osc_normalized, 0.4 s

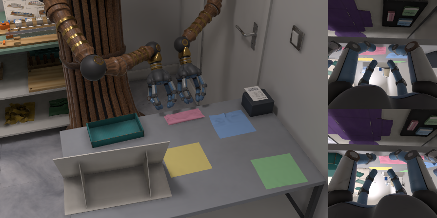R 507 121 47, 66 -14 -74, 66 59 47, 55, tips 0 -38 179, 41 -1 179, 0 37 179, -37 0 179. L 537 275 46, 67 -14 -73, -36 79 -49, 55, tips 0 38 179, 39 0 179, 0 -37 179, -37 0 179. Base. Camera 1887 -675 1296, -68 39 -62, 50 86 -1

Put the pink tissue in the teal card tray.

[0.060, -0.026, 0.054, 0.106, 0.508, -0.004, 0.44, 0.000, 0.000, 0.000, -0.006, -0.001, 0.000, 0.000, 0.000, 0.000, 0.000, 0.000, 0.000, 0.063, -0.007, 0.058, 0.113, 0.519, 0.001, 0.44, 0.000, 0.000, 0.000, 0.000, 0.000, 0.000, 0.000, 0.000, 0.000, 0.000, 0.000, 0.000, 0.000, 0.000, 0.000]
